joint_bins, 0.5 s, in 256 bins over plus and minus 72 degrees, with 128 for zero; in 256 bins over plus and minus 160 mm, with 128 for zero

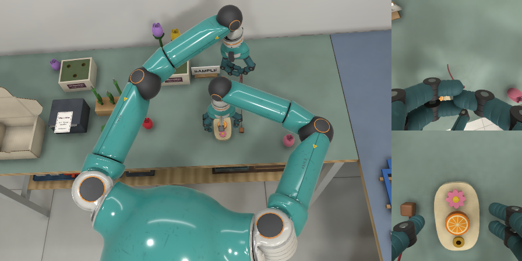R joints 109 42 -63 103 85 -99 -22, 476 -18 796, 0 0 -100, -28 96 0, 74, tips 0 -46 145, 12 44 147, -12 45 147. L joints 130 25 -63 47 -85 101 -42, 611 -46 932, -4 -14 -99, -6 -99 14, 0, tips 0 5 130, 12 -2 131, -12 -2 131. Torso joints 321. Base. Camera -85 -172 1908, 42 19 -89, 26 -96 -9

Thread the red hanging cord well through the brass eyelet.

128 128 128 128 128 128 128 150 128 128 128 128 128 128 128 128 128 129 129 130 128 134 126 210 0 128 128 128 128 128 128 128 128 128 128 128 128 128
